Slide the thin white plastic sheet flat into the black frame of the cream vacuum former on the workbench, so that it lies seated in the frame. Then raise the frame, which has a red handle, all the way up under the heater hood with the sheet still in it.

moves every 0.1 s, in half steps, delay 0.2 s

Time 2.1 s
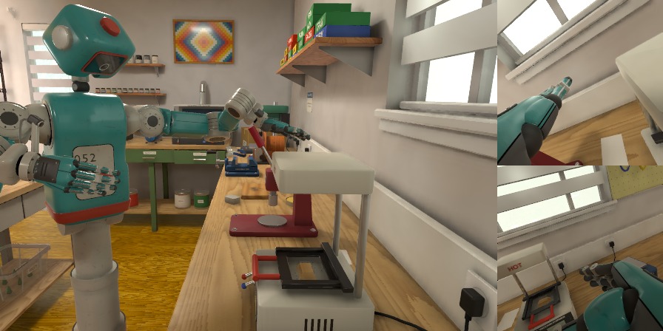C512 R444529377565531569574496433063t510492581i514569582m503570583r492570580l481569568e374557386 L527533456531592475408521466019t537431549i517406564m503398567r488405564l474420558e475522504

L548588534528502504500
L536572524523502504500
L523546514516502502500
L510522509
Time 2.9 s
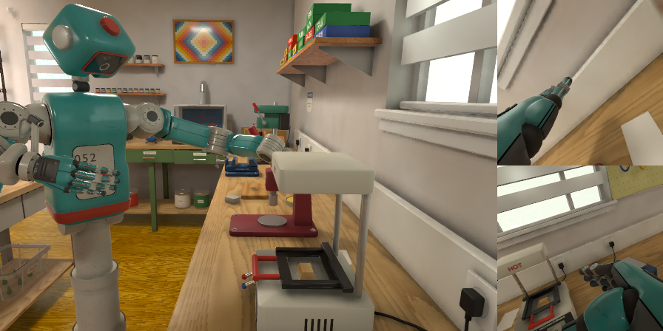C512 R443529377565531569574496433063t510492581i514569582m503570583r492570580l481569568e374557386 L544561466525597504407525475020t537431549i517406564m503398566r488405564l474420558e477532497

hold
R496500500
R496506500e493502494 L496504500e501514493
R496518500e484508487 L496516500e501530491
R496528500e483518485 L496528502e501544491
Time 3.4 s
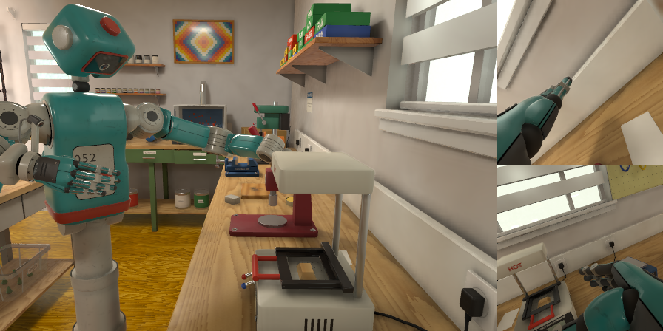C512 R443529377565531569574496433063t510492581i514569582m503570583r492570580l481569568e374557386 L544561466525597503407525475020t537431549i517406564m503398566r488405564l474420558e476532497

R496538502e484528487 L496538502e499552492
R496548502e484534492 L494548502e499558492
R498552501e486536493 L494550502e499558492
R496546500e491536493 L496544502e501554491
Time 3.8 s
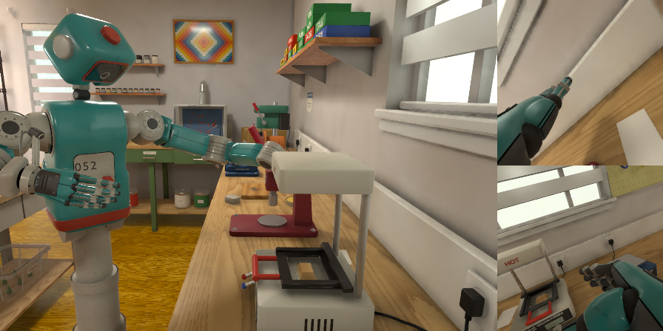C512 R443535377565531569574496433063t510492581i514569582m503570583r492570580l481569568e370560383 L544567466525597503407525475020t537431549i517406564m503398566r488405564l474420558e476540496

R496542500e494536491 L496540500e501550491
R496540502e497536493 L496540500e501550493
R496540502e497536493 L496540502e501550493
R496542502e495536493 L496542502e501550493
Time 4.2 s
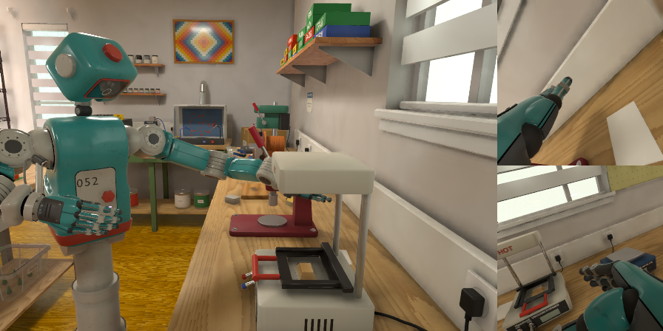C512 R443546377565531569574496433063t510492581i514569582m503570583r492570580l481569568e367568382 L544577466525597503407525475020t537431549i517406564m503398566r488405564l474420558e476551496

R498542501e495536493 L496542502e501550493
R497542499e497536493 L496540502e501550493
R496540500e497536493 L496538502e501552493
R496540502e498538494 L494538500e501552493
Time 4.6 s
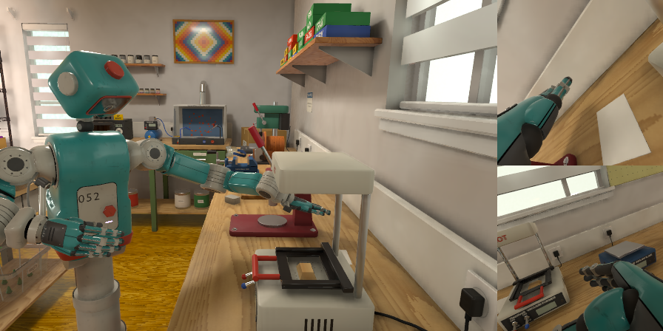C512 R443554377565531569574496433063t510492581i514569582m503570583r492570580l481569568e366576381 L544586466525597503407525475020t537431549i517406564m503398566r488405564l474420558e475562495

R496540502e498536494 L496540500e501550491
R496540502e498534494 L496540502502500499500e501548491
R496538502e497534493 L496536502e501548491
R496538500e497534493 L496536502e501552491
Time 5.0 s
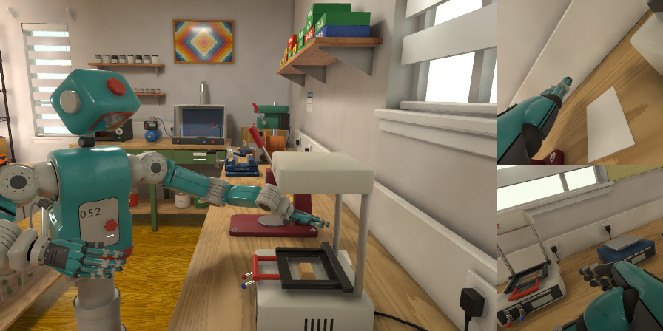C512 R443564377565531569574496433063t510492581i514569582m503570583r492570580l481569568e364584380 L543596466525597503407525475020t537431549i517406564m503398566r488405564l474420558e475572494

R496534500e498532490 L496534502e501552491
R496526502e501528487 L496526502e503550490
R496514502e500516489 L496512500e502536488
Re500502494 Le500518489
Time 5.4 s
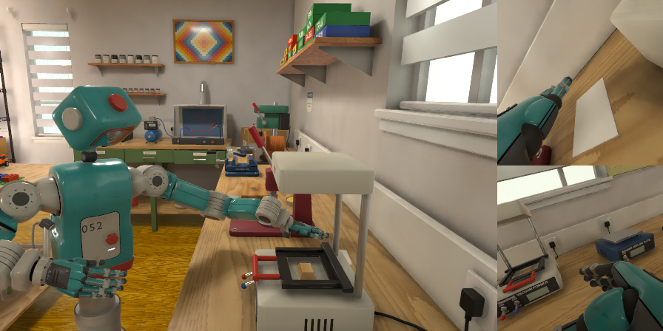C512 R443571377565531569574496433063t510492581i514569582m503570583r492570580l481569568e363591378 L543603466525597504407526475020t537431549i517406564m503398566r488405564l474420558e475583493

hold
hold
hold
R498500501
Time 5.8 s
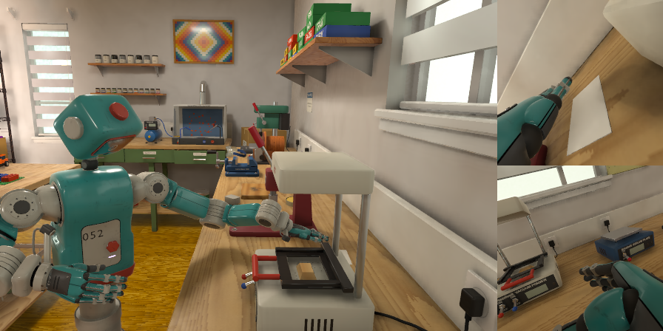C512 R443574377565531569574496433063t510492581i514569582m503570583r492570580l481569568e362593377 L543605466526597504407526475020t537431549i517406564m503398566r488405564l474420558e475588492

L499508503
L504522505
L509538505498500501500
L510550504
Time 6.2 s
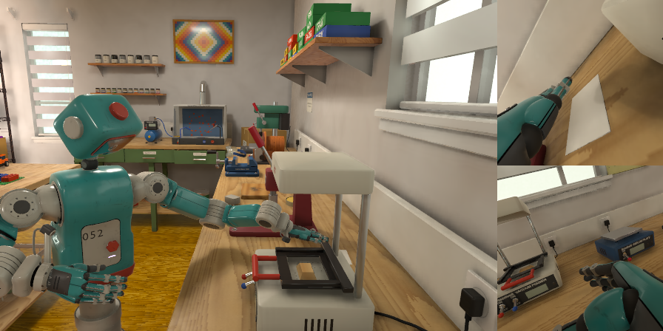C512 R443574377565531569574496433063t510492581i514569582m503570583r492570580l481569568e363593377 L544607467525597504407526475020t537431549i517406564m503398566r488405564l474420558e475588492

L509550505
L503538503
L499526503
L496520502
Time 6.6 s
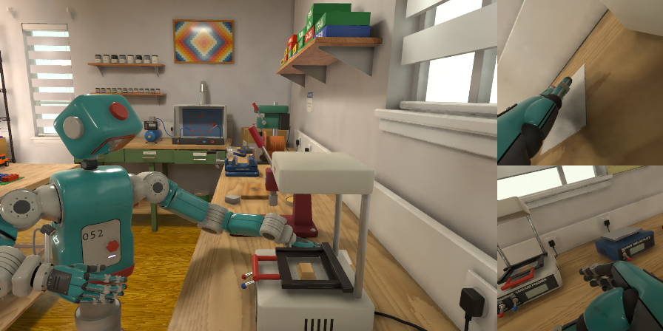C512 R443574377565531569574496433063t510492581i514569582m503570583r492570580l481569568e363593377 L546617467525597503406525475020t537431549i517406564m503398566r488405564l474420558e474591490

L490514502500502500500m500501501r500501501
L477508507500510500500i500499500m500501502
L458506515499522503500i500502502m499502503r500503504
L435506522499534503500i500502503m499503504l499500499
